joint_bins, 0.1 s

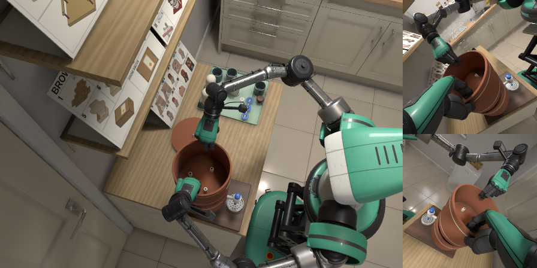R joints 117 33 -99 78 135 -72 -46, 507 -42 352, -1 -1 -100, 2 100 -1, 3, tips 15 40 123, 24 58 125, 6 58 125, -10 43 56, -22 41 51. L joints 81 36 -40 77 100 -105 -47, 510 169 354, 0 0 -100, 1 100 0, 3, tips 15 -41 124, 23 -59 125, 7 -59 126, -10 -43 55, -22 -42 51. Torso joints 311. Base. Camera 382 484 1556, 13 -42 -90, -96 -29 0

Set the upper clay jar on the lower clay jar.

128 129 128 130 127 129 130 0 128 128 128 128 128 128 128 128 128 128 128 128 128 128 128 128 127 127 126 128 127 125 0 128 128 128 128 128 128 128 128 128 128 128 128 128 128 128 128 128 128 128
